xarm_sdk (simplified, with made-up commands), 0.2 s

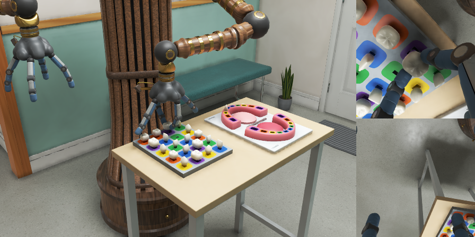R 557 -378 231, 0 0 -100, 0 100 0, 195, tips 0 -110 179, 109 0 179, 0 109 179, -109 0 179. L 587 77 56, 0 0 -100, -85 -53 0, 26, tips 0 23 178, 139 0 164, 0 -22 178, -142 0 161. Base. Camera 1859 -44 689, -89 11 -43, 13 99 -2
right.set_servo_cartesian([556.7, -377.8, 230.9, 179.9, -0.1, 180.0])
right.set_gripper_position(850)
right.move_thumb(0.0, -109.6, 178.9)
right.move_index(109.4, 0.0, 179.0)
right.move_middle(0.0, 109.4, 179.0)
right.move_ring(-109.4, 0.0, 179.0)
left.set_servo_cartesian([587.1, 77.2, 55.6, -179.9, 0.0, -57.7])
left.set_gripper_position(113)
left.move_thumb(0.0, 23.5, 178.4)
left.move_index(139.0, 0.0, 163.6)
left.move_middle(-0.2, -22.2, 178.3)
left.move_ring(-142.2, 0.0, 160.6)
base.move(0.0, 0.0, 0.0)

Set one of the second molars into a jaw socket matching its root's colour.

right.set_servo_cartesian([556.5, -377.8, 231.2, 180.0, -0.1, 180.0])
left.set_servo_cartesian([586.0, 80.0, 85.8, -180.0, 0.1, -62.2])
left.set_gripper_position(48)
left.move_thumb(0.0, 9.4, 171.1)
left.move_index(133.0, 0.0, 168.6)
left.move_middle(-0.2, -3.4, 167.8)
left.move_ring(-134.2, 0.0, 166.6)
base.move(0.1, 0.0, 0.0)
